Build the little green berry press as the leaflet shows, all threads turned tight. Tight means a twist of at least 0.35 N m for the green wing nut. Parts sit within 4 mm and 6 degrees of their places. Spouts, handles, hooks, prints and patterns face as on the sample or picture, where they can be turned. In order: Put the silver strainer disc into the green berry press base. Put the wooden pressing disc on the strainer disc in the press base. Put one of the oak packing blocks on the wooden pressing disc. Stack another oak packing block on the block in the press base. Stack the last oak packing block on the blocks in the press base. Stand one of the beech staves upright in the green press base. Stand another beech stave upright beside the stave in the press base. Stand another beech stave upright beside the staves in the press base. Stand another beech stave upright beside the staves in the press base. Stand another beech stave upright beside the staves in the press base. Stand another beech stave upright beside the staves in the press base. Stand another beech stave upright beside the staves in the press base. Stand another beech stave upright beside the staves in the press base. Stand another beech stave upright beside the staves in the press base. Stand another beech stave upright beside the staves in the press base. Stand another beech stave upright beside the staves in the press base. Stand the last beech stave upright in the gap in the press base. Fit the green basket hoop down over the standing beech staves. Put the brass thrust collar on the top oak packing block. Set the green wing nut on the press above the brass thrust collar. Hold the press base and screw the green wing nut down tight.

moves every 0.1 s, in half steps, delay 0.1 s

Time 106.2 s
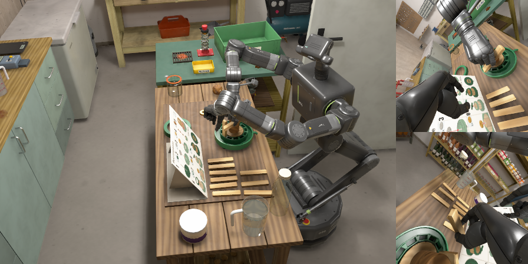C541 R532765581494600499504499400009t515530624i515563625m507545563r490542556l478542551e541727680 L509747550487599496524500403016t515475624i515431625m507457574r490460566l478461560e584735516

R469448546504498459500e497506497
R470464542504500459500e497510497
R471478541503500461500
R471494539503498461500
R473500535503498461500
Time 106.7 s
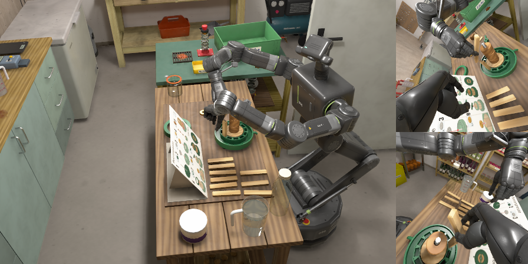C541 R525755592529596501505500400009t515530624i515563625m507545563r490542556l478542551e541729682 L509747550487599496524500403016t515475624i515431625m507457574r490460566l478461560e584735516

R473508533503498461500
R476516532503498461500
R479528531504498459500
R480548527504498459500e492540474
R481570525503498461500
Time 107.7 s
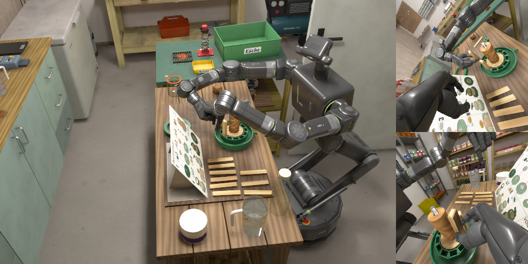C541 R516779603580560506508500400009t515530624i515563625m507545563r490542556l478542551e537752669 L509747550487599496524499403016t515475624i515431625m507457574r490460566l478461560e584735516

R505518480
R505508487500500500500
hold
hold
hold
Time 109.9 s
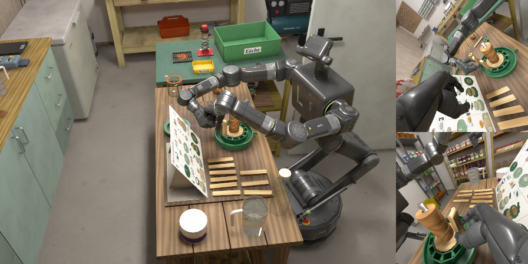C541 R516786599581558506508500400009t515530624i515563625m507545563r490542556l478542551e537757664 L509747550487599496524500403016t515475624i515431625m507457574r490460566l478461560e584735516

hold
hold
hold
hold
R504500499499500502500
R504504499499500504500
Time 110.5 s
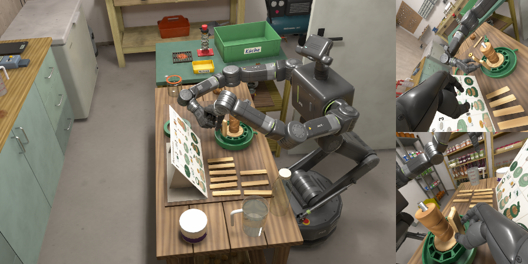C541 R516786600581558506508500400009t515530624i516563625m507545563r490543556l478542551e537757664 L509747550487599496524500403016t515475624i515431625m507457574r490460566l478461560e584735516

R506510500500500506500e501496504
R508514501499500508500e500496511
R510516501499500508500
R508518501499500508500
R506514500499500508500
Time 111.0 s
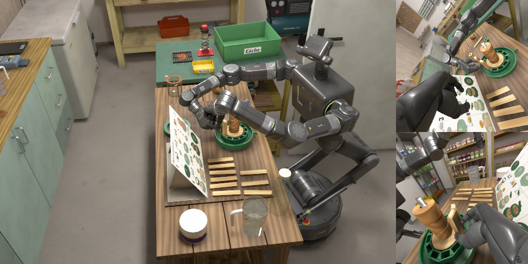C541 R517789600578563506508499400009t515529624i516563625m507545563r490543556l478542551e537757667 L509747550487599496524500403016t515475624i515431625m507457574r490460566l478461560e584735516

R504508499
R504502501
hold
hold
hold
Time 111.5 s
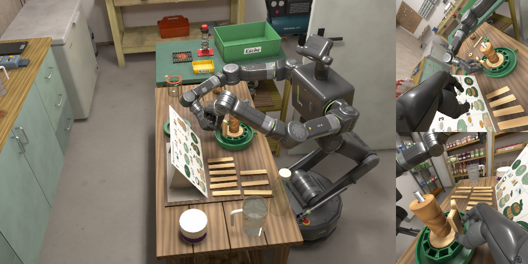C541 R517792600576565506508499400009t515529624i516563625m507545563r490543556l478542551e537757669 L509747550487599496524500403016t515475624i515431625m507457574r490460566l478461560e584735516

hold
Rt501507498i501493498
Rt500499500i500499500
Ri500501500
Rt500499500i500502500
Rt500499500i500503500
Rt500498500i500503500
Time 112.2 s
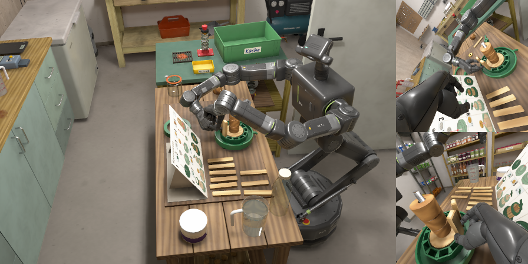C541 R517792600576565506508499400013t515527624i516564625m507545563r490543556l478542551e537757669 L509747550487599496524499403016t515475624i515431625m507457574r490460566l478461560e584735516

Rt500497500i500504500
Rt500498500i500505500
hold
Ri500505501
R501498498i499506501
R497496497
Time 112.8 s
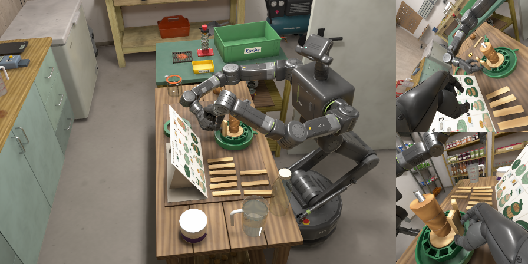C541 R517792600576565506508499400015t515525624i517565624m507545563r490543556l478542551e537757669 L509747550487599496524499403016t515475624i515431625m507457574r490460566l478461560e584735516

R490492499i499506501
R483488505
R478482513501500504500m500500501
R476476521499500508500i500499500m500499505r500500503l500499501
R471472522499500515500i500497500m500500506r500499504l501498505
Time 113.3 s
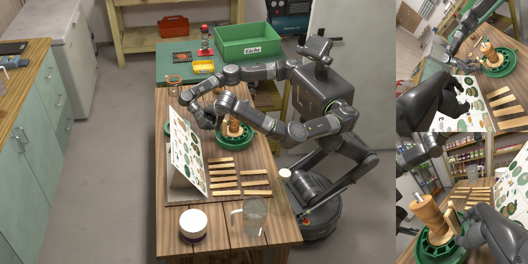C541 R514790601575566506508500400019t515525624i516571626m507545563r490543556l478542551e537756666 L509747550487599496524500403016t515475624i515431625m507457574r490460566l478461560e584735516

R466472513498500523500m500500506r500498507l500498504
R463472504497500531500m499500506r500499504l501498506
R459472496497500537500i499500500r500500503
R458474492497500539500m500499503r500500502l501500504
R458474492497500539500r500500502l500500502
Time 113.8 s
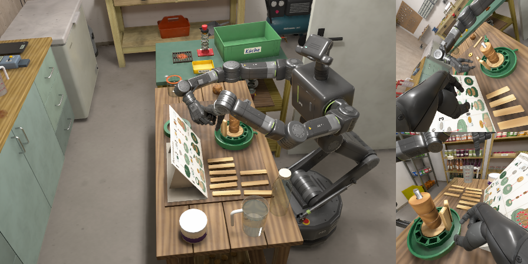C541 R504784604560580504508499400017t515524624i516569626m506544572r490542563l479539557e536750665 L509747550487599496524499403016t515475624i515431625m507457574r490460566l478461560e584735516

R460476492497500537500m500500501
R464478494499500534500r500499501e502470494
R470482494498500529500r500499501e501474496
R480486495497500520500m500500501
R490492499498500512500r500499501
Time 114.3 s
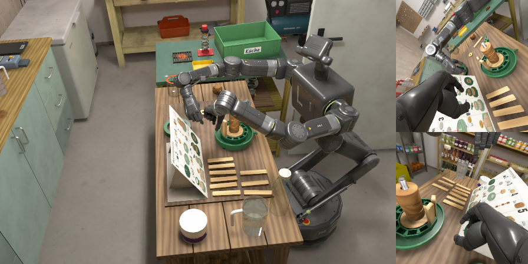C541 R493780602534594503508500400017t515524624i515569626m506544574r490541565l479539559e537742664 L509747550487599496524499403016t515475624i515431625m507457574r490460566l478461560e584735516

R498496499
hold
hold
hold
hold
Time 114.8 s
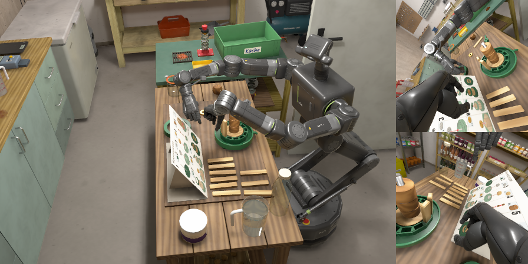C541 R491779601529596502508500400017t515524624i515569626m506543574r490540566l479539559e537741664 L509747550487599496524500403016t515475624i515431625m507457574r490460566l478461560e584735516

B496502500
B484507499
B470513498
B462517497
B464516498
B475511498
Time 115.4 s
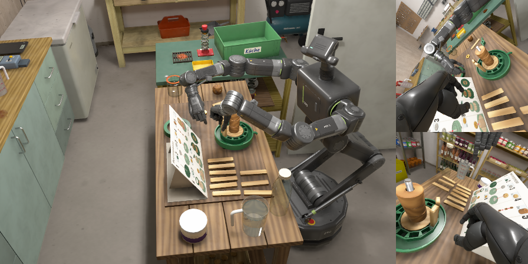C541 R501779601529596502507500400017t515524624i515569626m506543574r490540566l479539559e548741665 L519747550487599496523499403016t515475624i515431625m507457574r490460566l478461560e595735514

L490508499501500498500
L482510502
hold
hold
hold
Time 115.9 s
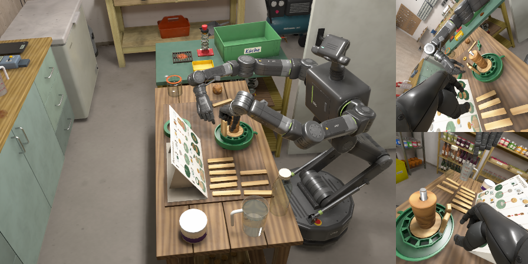C541 R506781601530596502507500400017t515524624i515569626m506543574r490540566l479539559e554742663 L524749549488599497523500403016t515475624i515431625m507457574r490460566l478461560e600735515

hold
hold
hold
hold
hold
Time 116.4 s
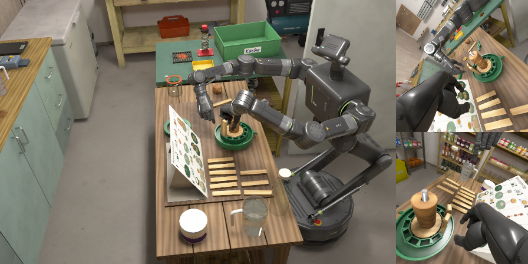C541 R508779601529596502507500400017t515524624i515569626m506543574r490540566l479539559e554741664 L526747549487599497523500403016t515475624i515431625m507457574r490460566l478461560e601735515

R507500487499500504500 L506494496499500502500
R511502470499500508500 L507492486499502504500
R516510442499500515500 L508488473499502508500
R523516419499500521500 L510486461499504510500
R529520402499500527500e499498478 L512480449497504514500
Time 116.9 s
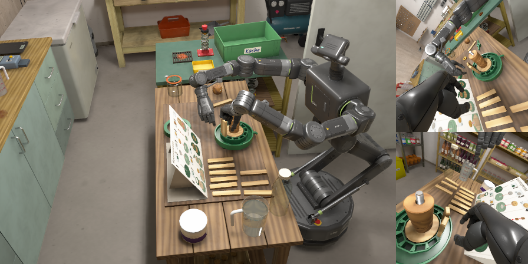C541 R509780595524597501507500400017t515524624i515569626m506543574r490540566l479539559e554742663 L526746547485599496522500402016t515475624i515431625m507457574r490460566l478461560e601735513

R534520393498500529500e503492473 L514476441497506516500
R541520391497500531500 L515472433498506518500
R546524393496500530500 L517472429498508518500
R553526398496500530500 L515474429496508518500
R556526401496500530500e505488457 L514474431496506518500
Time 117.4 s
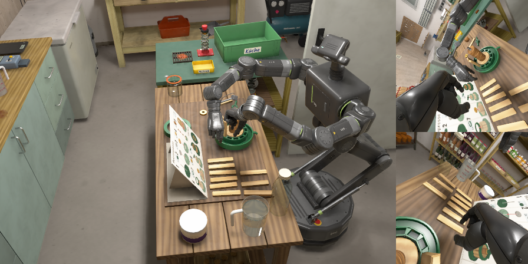C541 R516786569500600500507500400017t515524624i515569626m506543574r490540566l479539559e555741657 L528741532471596495517500401016t515475624i515431625m507457574r490460566l478461560e607734505

R561524405497500531500e509478450 L514474431498506518500
R567524407497500531500e513474441 L516472431497506520500
R573524409497500531500e518472436 L515472433497508520500
R575526414496498530500e523468430 L514476437496506518500
R580524418496498530500 L511478446497506514500
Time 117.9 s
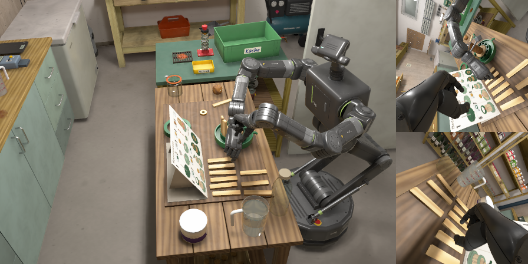C541 R530793545475597499507501400017t515524624i515569626m506543574r490540566l479539559e557735644 L530735514456590495511500401016t515475624i515431625m507457574r490460566l478461560e613733499

R582526425496500528500e531482424 L508482458498504512500
R582522431496500528500e525514428 L508486473499502508500
R576522440498500525500e517548440 L506492483500502506500
R558514455498500518500e510558455 L502496494499502502500
R537508473498502512500e507550469
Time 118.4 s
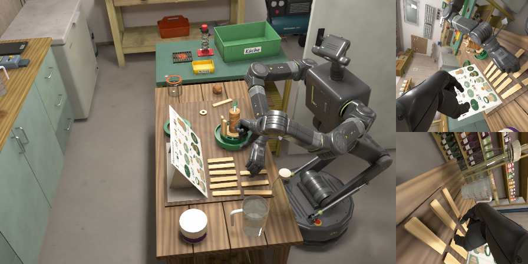C541 R549800525452588497508501400017t515524624i515569626m506543574r490540566l479539559e563734626 L532731503447585496508500400016t515475624i515431625m507457574r490460566l478461560e616732497

R517502489497502508500
hold
hold
L503498503
R501498503
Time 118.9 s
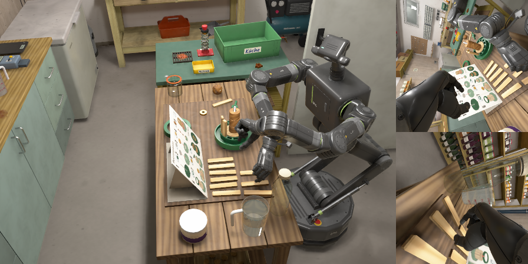C541 R553801521447585496507500400017t515524624i515569626m506543574r490540566l479539559e564740623 L532731503447585496507500400016t515475624i515431625m507457574r490460566l478461560e616731497

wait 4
R501496504
hold
hold
hold
R501504503
R501514503e497528501
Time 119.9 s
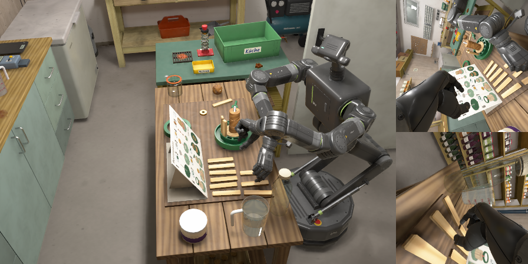C541 R553801522447585496507500400017t515524624i515569626m506543574r490540566l479539559e564740623 L532731503447585496507500400016t515475624i515431625m507457574r490460566l478461560e616731497

R501530503500498500500e495548502
R501540504e495562502
R501542504e497562501
R501536503e501558503
R501526503e502548501
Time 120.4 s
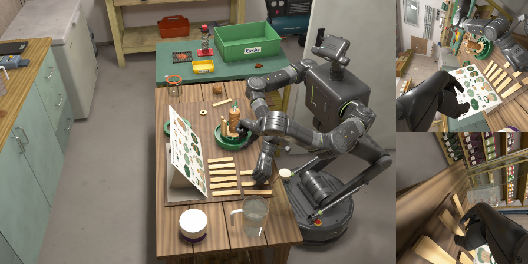C541 R553809522447585496508500400017t515524624i515569626m506543574r490540566l479539559e563751624 L532731503447585496507500400016t515475624i515431625m507457574r490460566l478461560e616731497

R501514503e502534501
R501504503
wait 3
Rt500501500
hold
hold
Rt500505500i500494500
hold
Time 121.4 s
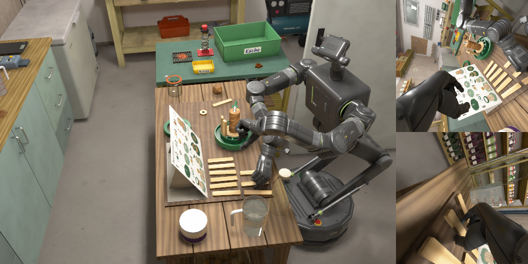C541 R553812522447585496508500400017t515525624i515569626m506543574r490540566l479539559e563758624 L532731503447585496507500400016t515475624i515431625m507457574r490460566l478461560e616731497

Rt501505500i501493500
Rt500505500i501491499
Ri501491499
Rt500502499i501494498
Rt501507498i502489497m500500498r500501498l500500499
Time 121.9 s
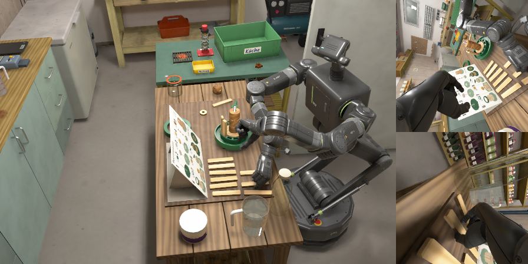C541 R553812521447585495508500400010t515529625i515565627m506543574r490540566l479539559e563758624 L532731503447585496507500400016t515475624i515431625m507457574r490460566l478461560e616731497

Rt502513496i503485495m500500497r500500497l501500497
R501496504t502515495i503484495r500500497
R501488504m500500497r500500497l501501497e502506501
R499474510501502498500t501514496i502483495m500500497r500500497l501501497e497510508
R493456521500502494500t501510498i501488497m500500497r500500497e491500520
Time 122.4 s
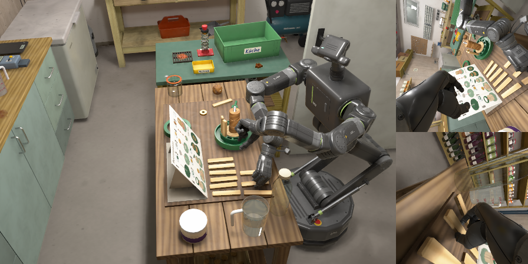C541 R553812522447585496508500400008t515530624i516563626m506544571r490540563l479539556e563758624 L532731503447585496507500400016t515475624i515431625m507457574r490460566l478461560e616731497

R485444543501504485500t501506499i501492498m500500497r500500497l500500498
R473432565501506479500m500500497l500501498
R467430582501510473500t501508498i501493498m500500497r500501498
R463428591501510468500t501510498i501491498m500500497l500501499
R462428595501510466500t501511497i501490497
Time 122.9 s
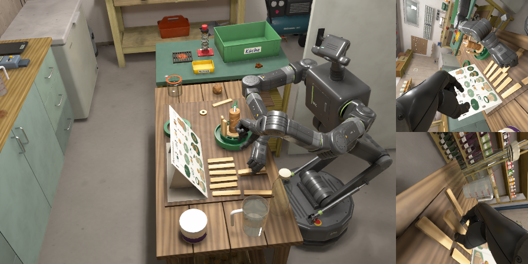C541 R549799533459591498504500400010t515529624i516563626m507544567r490540559l479541553e558754636 L532731503447585496507500400016t515475624i515431625m507457574r490460566l478461560e616731497

R461428592502510465500t501512497i502488497m500501498r499501498l500501499
R461426592500512464500t501513496i502486495m500501498
R461426592498512463500t501515496i502485495l500501499e492478571
R460426594498512463500t501515495r500501499
R461424592499510461500
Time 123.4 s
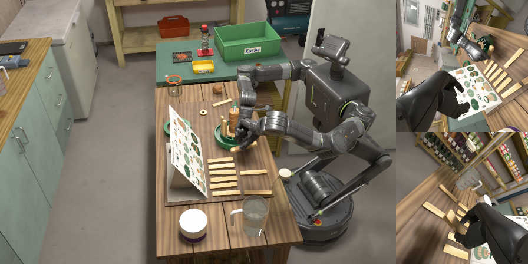C541 R540780558490600500493499400009t515529624i515563626m507545563r490542557l478542551e554748660 L532731503447585496507500400016t515475624i515431625m507457574r490460566l478461560e616731497

R462422588497512461500t501515496r500501499
R463424585497512461500
R464428583495512460500
R467434582495512460500
R467444580494512462500e504488529
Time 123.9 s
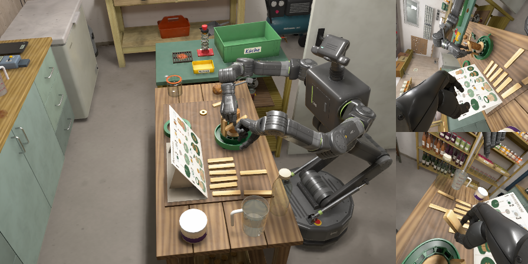C541 R532763578520598496484500401009t515529624i515563626m507545563r490543556l478542551e554746669 L532731503447585496507500400016t515475624i515431625m507457574r490460566l478461560e616731497

R469454576493512461500t501511497i502490497e505492527
R470468572492512463500t501507498i501493498
R474480567490512462500m500500501r500500501l500499501
R475492563490512462500
R477502560490512462500m500500502
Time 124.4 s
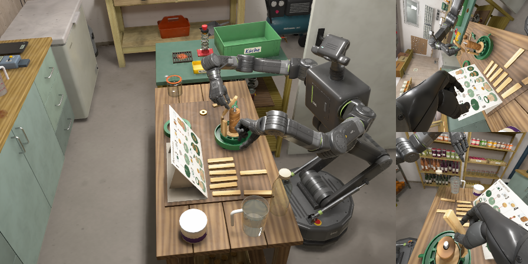C541 R526753596550585486474499403010t515529624i515563626m507545563r490543556l478542551e555745676 L532731503447585496507500400016t515475624i515431625m507457574r490460566l478461560e616731497

R478520556490512462500
R479538552488512462500
R481562548487512464500
R485584543489510466500e509558522
R488596534487510470500e511560517
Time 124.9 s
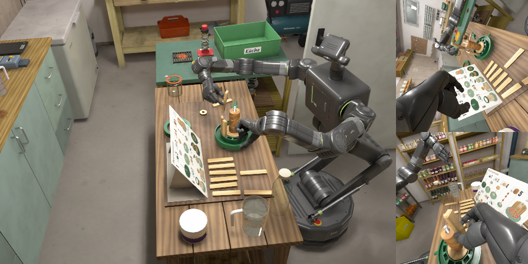C541 R521759609572563472464500407010t515529624i515563626m507545565r490543557l478541552e557755682 L532731503447585496507500400016t515475624i515431625m507457574r490460566l478461560e616731497

R489598524489508473500e511558504
R493582508490506480500
R497564490496504486500
R499536480498502493500
R501518479
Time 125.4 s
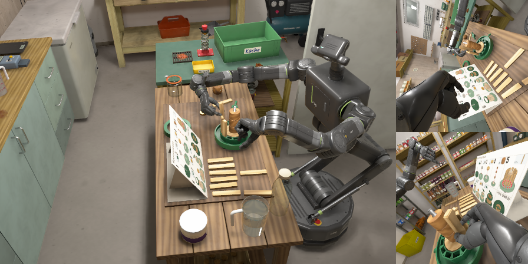C541 R518780613581544462458500409010t515529624i515563626m507545565r490543557l478541552e559768683 L532731503447585496507500400016t515475624i515431625m507457574r490460566l478461560e616731497

R501506485
hold
hold
hold
hold
hold
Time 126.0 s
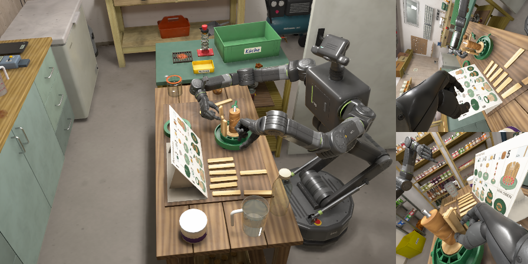C541 R518783610582543462457500410010t515529624i515563626m507545565r490543557l478541552e559769680 L532731503447585496507500400016t515475624i515431625m507457574r490460566l478461560e616731497

hold
hold
R504498499
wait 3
R502498501499500502500
R500500500
R500504500
R500508500499500502500
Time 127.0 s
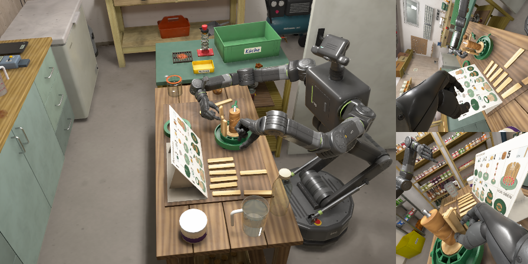C541 R518783609581543461457500410010t515529624i515563626m507545565r490543557l478541552e559769680 L532731503447585496507500400016t515475624i515431625m507457574r490460566l478461560e616731497

R502510501
R502510501
R502506501
R502504501
hold
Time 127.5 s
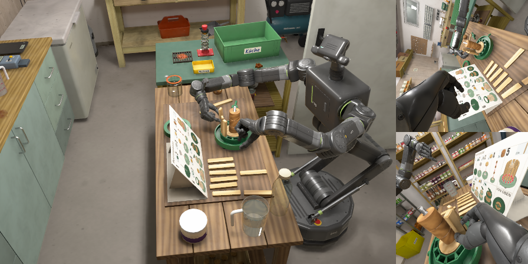C541 R517786609581544461457499410010t515529624i515563626m507545565r490543557l478541552e559770680 L532731503447585496507500400016t515475624i515431625m507457574r490460566l478461560e616731497

hold
hold
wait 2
R504500499
R504504499501500503500
R506510500502500505500
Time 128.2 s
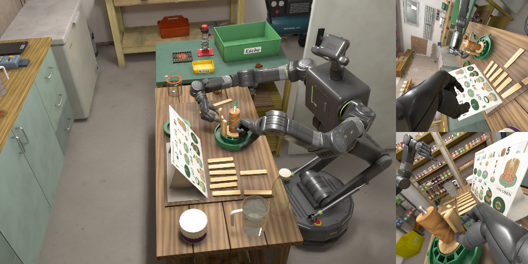C541 R518787609581544461457499410010t515529624i515563626m507545565r490543557l478541552e559771680 L532731503447585496507500400016t515475624i515431625m507457574r490460566l478461560e616731497

R506514500504500508500
R507518498504500508500
R507516498503500510500
R507514498
R504508499502502505500
